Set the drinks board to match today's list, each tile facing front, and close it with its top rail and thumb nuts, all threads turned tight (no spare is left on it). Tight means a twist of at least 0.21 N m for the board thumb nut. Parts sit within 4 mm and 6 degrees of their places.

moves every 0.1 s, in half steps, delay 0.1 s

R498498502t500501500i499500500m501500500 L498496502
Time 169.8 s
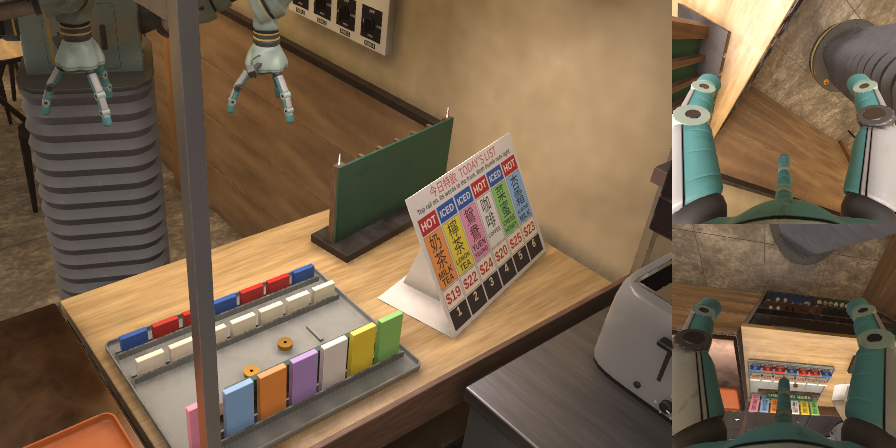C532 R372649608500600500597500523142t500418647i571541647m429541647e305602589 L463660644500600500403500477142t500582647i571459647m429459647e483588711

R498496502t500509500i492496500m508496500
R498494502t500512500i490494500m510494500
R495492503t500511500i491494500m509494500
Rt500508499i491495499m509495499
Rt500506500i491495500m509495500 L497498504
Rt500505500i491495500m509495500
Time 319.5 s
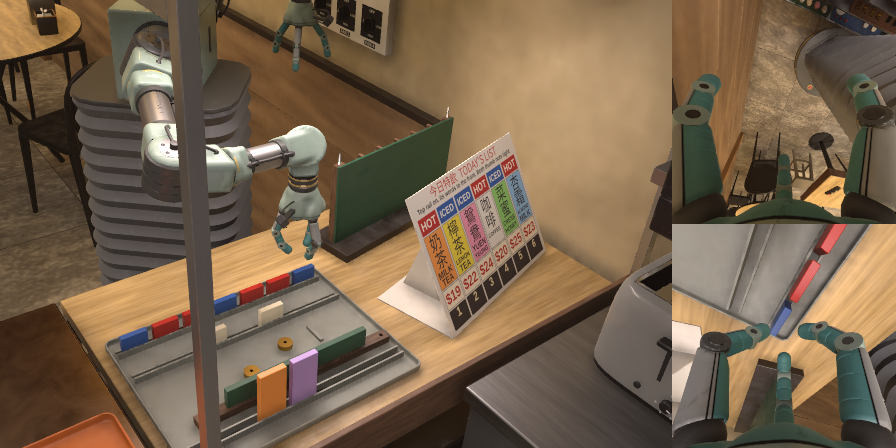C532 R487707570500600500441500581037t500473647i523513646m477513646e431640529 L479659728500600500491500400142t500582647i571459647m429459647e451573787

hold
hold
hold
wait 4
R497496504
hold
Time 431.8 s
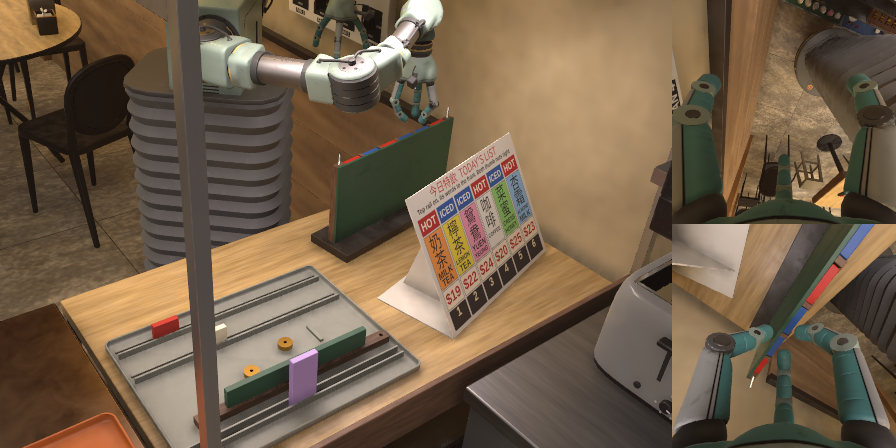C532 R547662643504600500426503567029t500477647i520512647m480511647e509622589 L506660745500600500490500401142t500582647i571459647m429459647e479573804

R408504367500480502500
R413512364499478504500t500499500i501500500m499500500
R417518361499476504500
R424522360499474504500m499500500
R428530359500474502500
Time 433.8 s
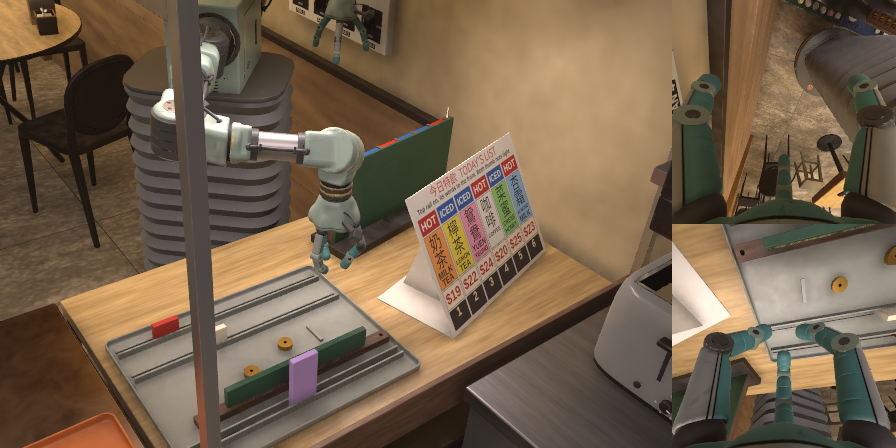C532 R503693538500600501400500509032t500476647i521512647m479512647e433627541 L506659745500600500490500401142t500582647i571459647m429459647e480572804

R457554358498486500500
R457554358498488500500
R458552364
R460548373
R466540394
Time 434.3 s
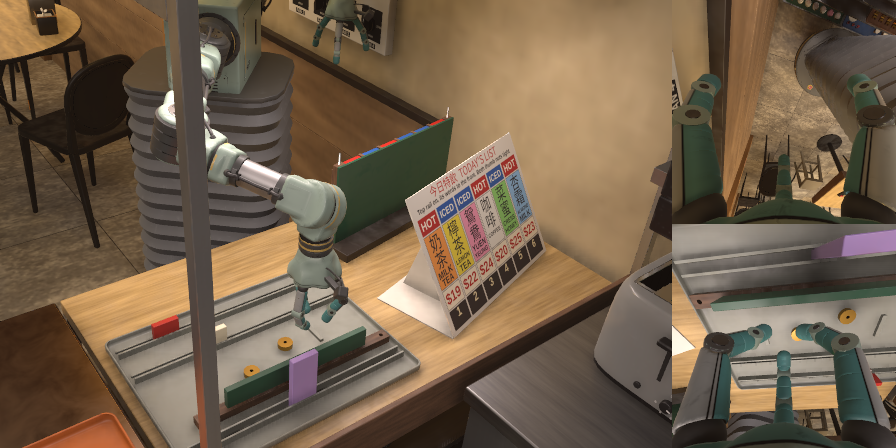C532 R494705509500600501400500499032t500476647i521512647m479512647e433629541 L506659745500600500490500401142t500582647i571459647m429459647e480572804

R472530420
R483516450
hold
hold
hold
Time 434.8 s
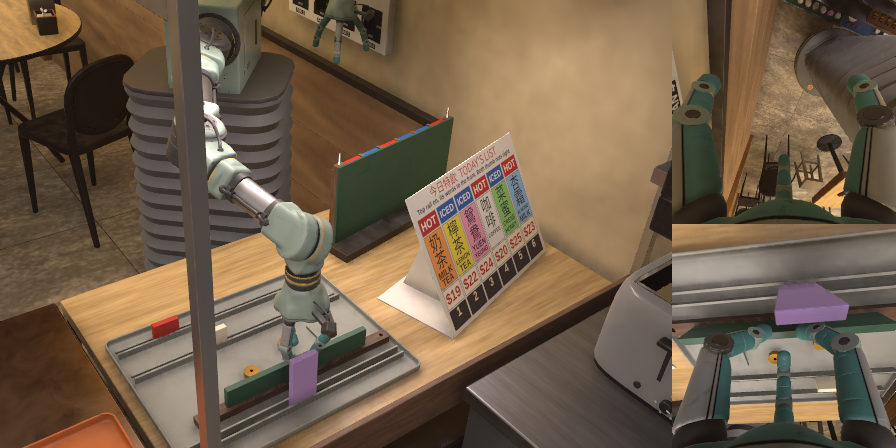C532 R490710495500600500400500498032t500476647i521512647m479512647e440633542 L506659745500600500490500401142t500582647i571459647m429459647e479572804

R498498502
hold
R498500502
R500512502
R499526504
R499540504498500500500
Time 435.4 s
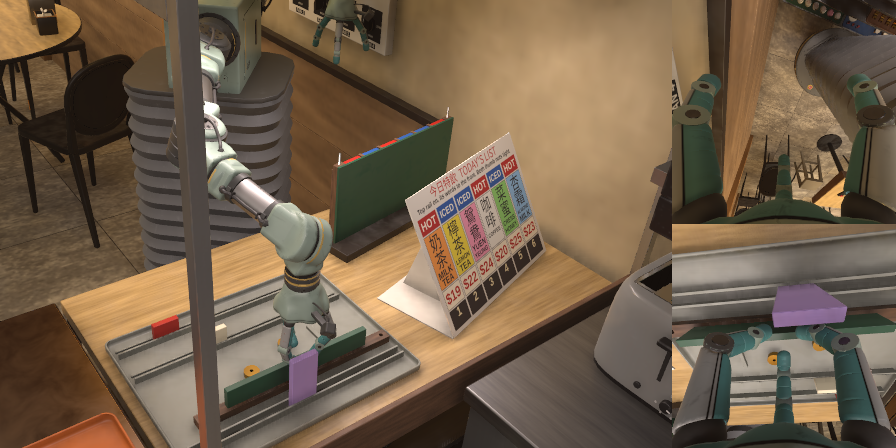C532 R490710495500600500400500498032t500476647i521512647m479512647e440633542 L506659745500600500490500401142t500582647i571459647m429459647e479572804

R499546504
R499546504
R497542504
R497530504
hold
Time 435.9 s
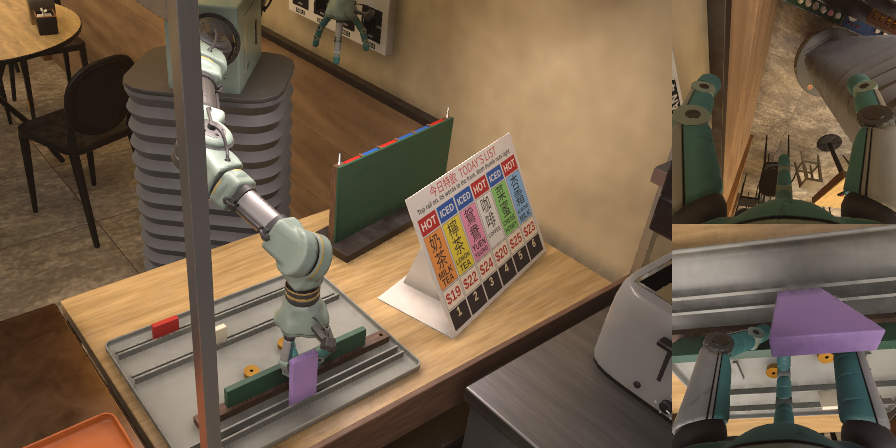C532 R490718495500600499400500498032t500476647i521512647m479512647e443637543 L506659745500600500490500401142t500582647i571459647m429459647e479572804

hold
Rt500505500i496498500m504498500
Rt500509500i492496500m508496500
Rt500505499i494497498m506497498
R499496504500498500500t500503500i497498500m503498500
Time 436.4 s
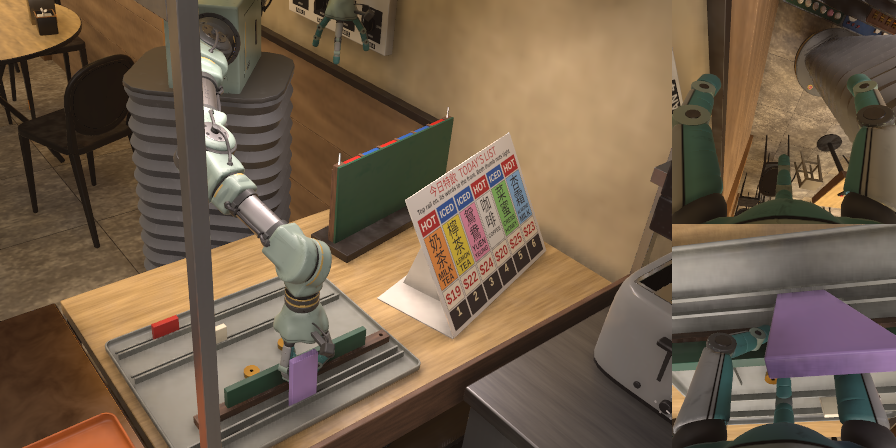C532 R490722495500600499400500498029t500478647i520511647m480511647e443638543 L506659745500600500490500401142t500582647i571459647m429459647e479572804

Rt500502499i498499499m502498499
Rt500507498i492496497m508495497
Rt500511495i486492492m514492492
Rt500512494i484491491m517490490
Rt500505498i492498497m512493494
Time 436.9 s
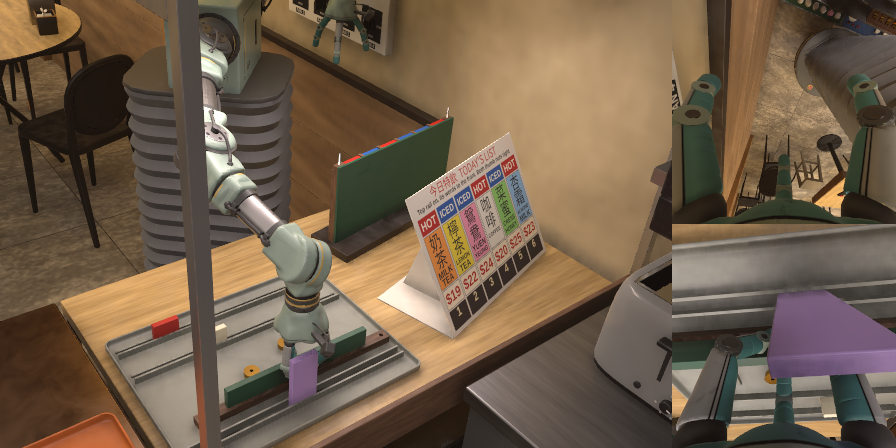C532 R490722496500600499400500497012t500487645i512505645m485509646e443638543 L506659745500600500490500401142t500582647i571459647m429459647e479572804

Ri496503500m512491493
Ri497505501
Rt500504498m512490493
Ri496505500
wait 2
Ri495506500m512489493
hold
R497494506i496507500m512488492
hold
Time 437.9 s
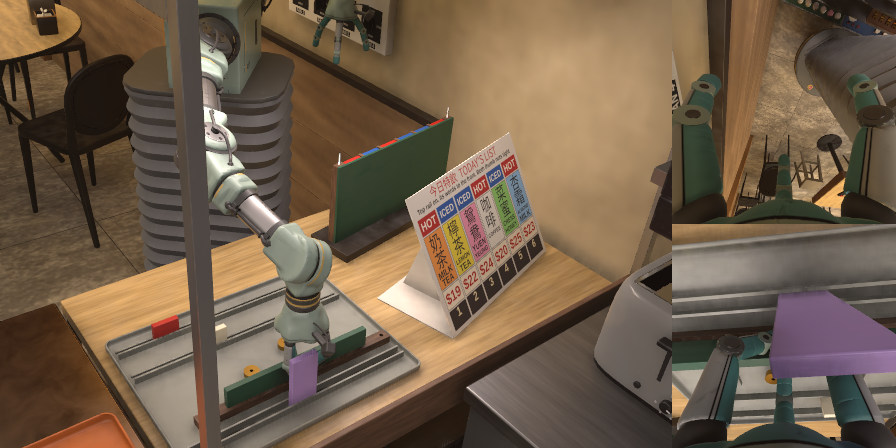C532 R490722496500600499400500497008t500489645i509502643m486509646e443638543 L506659745500600500490500401142t500582647i571459647m429459647e479572804

Rm513487491
hold
hold
R497470504
R497442504
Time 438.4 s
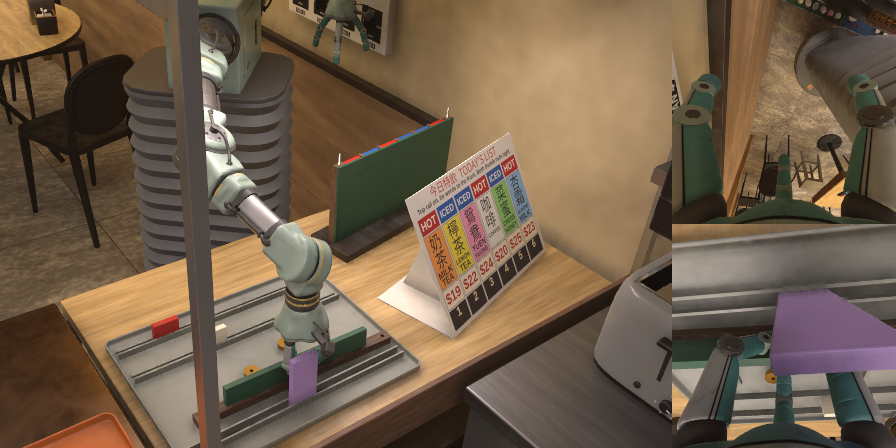C532 R490722496500600499400500497009t500489645i509502643m485509646e443638543 L506659745500600500490500401142t500582647i571459647m429459647e479572804

R499408504
R499382504i495499497m512494494
R497362504t500506497i493497496m514493493
R497350506t500507496i492497495m516492491
R496346513t500508496i490497495m517490491
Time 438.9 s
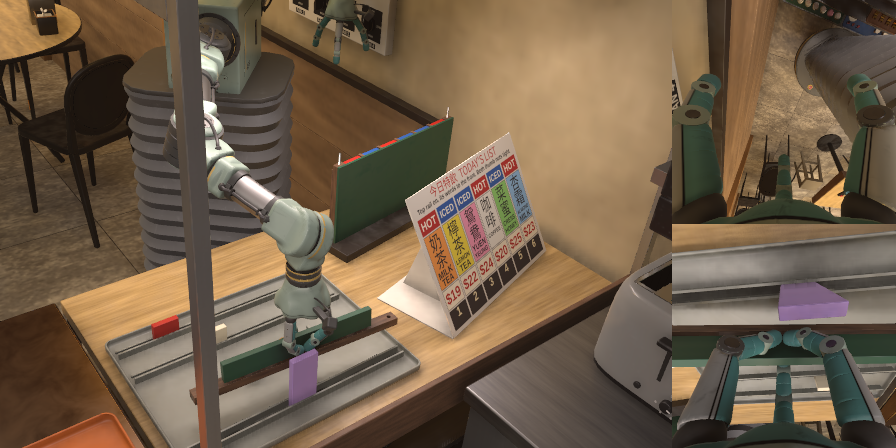C532 R490709496500600499400500497009t500489645i508503643m485508647e438632542 L506659745500600500490500401142t500582647i571459647m429459647e479572804

R493346527m517489490
R489354549502498502500i490499495m516489490
R485364572502496502500i490500495
R480382598
R475400615502496502500e449494501
